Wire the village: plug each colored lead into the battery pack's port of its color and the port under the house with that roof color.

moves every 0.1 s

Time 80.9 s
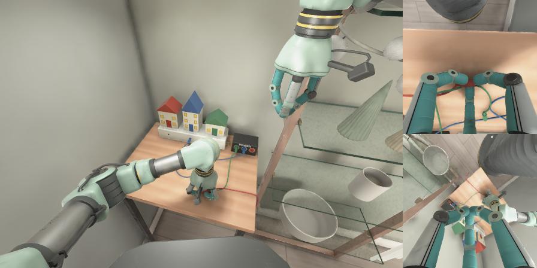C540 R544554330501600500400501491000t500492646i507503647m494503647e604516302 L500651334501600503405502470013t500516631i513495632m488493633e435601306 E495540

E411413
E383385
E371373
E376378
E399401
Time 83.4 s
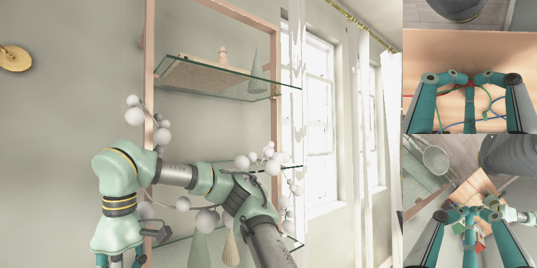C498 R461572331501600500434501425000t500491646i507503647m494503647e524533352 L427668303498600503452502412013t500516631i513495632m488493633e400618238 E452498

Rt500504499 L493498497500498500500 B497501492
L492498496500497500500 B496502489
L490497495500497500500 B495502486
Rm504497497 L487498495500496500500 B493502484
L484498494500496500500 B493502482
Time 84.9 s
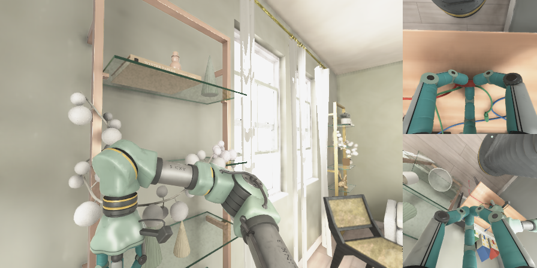C498 R461571331500600500434500425000t500492647i506503647m493503646e523533353 L405668295498600502471502404013t500516631i513495632m488493633e390616226 E452498

L483498490500495501500 B493503481
L486499491500496501500 B493503482
Rt500503498 L487498492500496500500 B494502485
L490499493500497500500 B495501487
L492498495 B496501490
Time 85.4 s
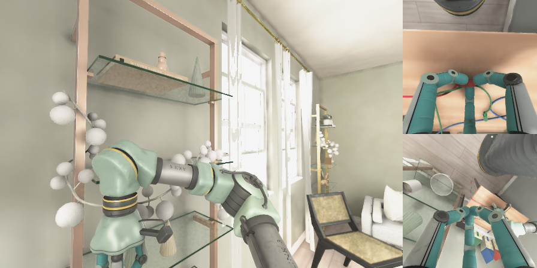C498 R461571331500600500434501425000t500491646i506503647m493503646e524533353 L399668292498600502477501403013t500516631i513495632m488493633e388616222 E452498

L495499496500498500500 B497501493
L496499497
hold
hold
hold
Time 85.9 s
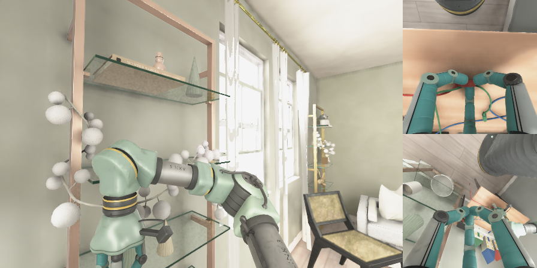C498 R461571331501600500434501425000t500491646i506503646m493503646e525533352 L398668292498600502478501402013t500516631i513495632m488493633e388615221 E452498

Rm505497498 L501498499
hold
hold
hold
hold
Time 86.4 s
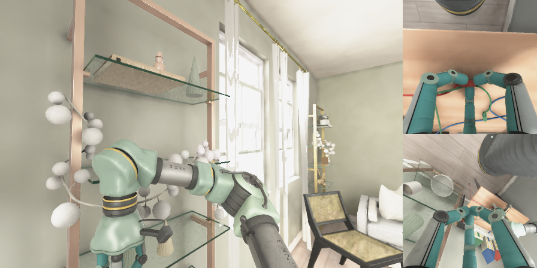C498 R461571331501600500434501425000t500491646i507503647m494503647e524533352 L398668292498600502478501402013t500516631i513495632m488493633e388615221 E452498

hold
hold
E508505
E529521
E561545
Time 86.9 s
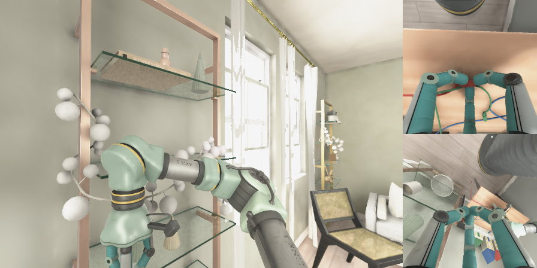C500 R467570333501600500430501429000t500491646i507503647m494503647e531532350 L402667297498600502473501404013t500516631i513495632m488493633e387614227 E455500

E595572
E624593
E642606
E646609
E636602
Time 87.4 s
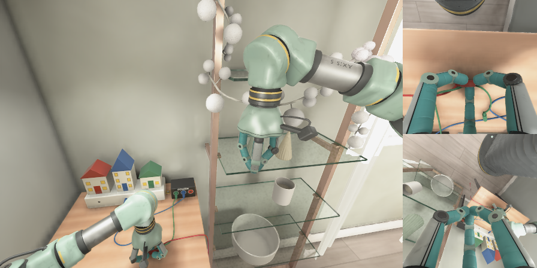C528 R539559331501600500401501486000t500491646i507503647m494503647e600520305 L465656342500600503420501440013t500516631i513495632m488493633e411603296 E492528

E612584
E578559
hold
hold
hold
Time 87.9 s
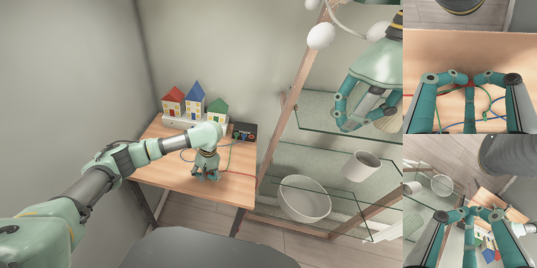C543 R571553314501600500402501520000t500491646i507503647m494503647e621515269 L506650349501600503404501471013t500516631i513495632m488493633e439597324 E512543

hold
hold
hold
hold
hold
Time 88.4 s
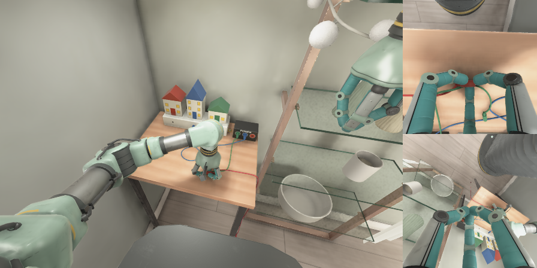C543 R571553313501600500402501521000t500491646i507503647m494503647e621514268 L506650349501600503404501471013t500516631i513495632m488493633e439597324 E512543

hold
hold
hold
hold
hold
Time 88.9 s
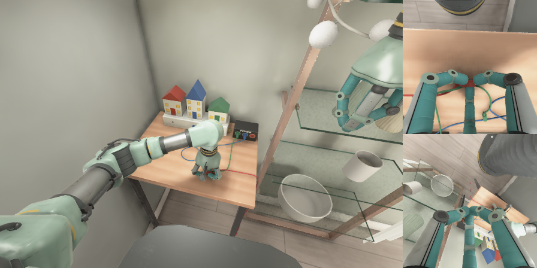C543 R571553313501600500402501521000t500491646i507503647m494503647e621514268 L506650349501600503404501471013t500516631i513495632m488493633e439597324 E512543

hold
hold
hold
R495510499
R491523500
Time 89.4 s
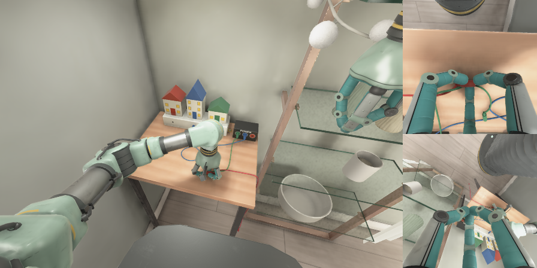C543 R571555314501600500402501521000t500491646i507503647m494503647e621515269 L506650349501600503404501471013t500516631i513495632m488493633e440597324 E512543

R486540503500499500500
R482550505
R480556508500498500500
R479558510500498500500
R479557513500498500500
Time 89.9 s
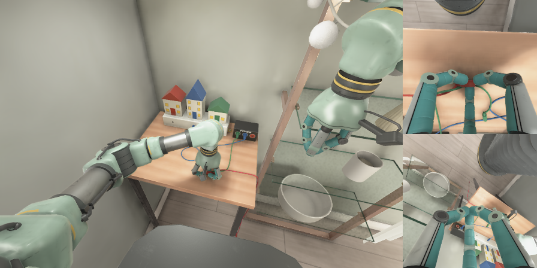C543 R564578317501600499402501519000t500491646i507503647m494503647e621528277 L506650349501600503404501471013t500516631i513495632m488493633e439597324 E512543

R478557516500498500500
R479555519501497500500t500504498
R480555522501497500500
R481554524501497500500
R482554526500497500500t500504499
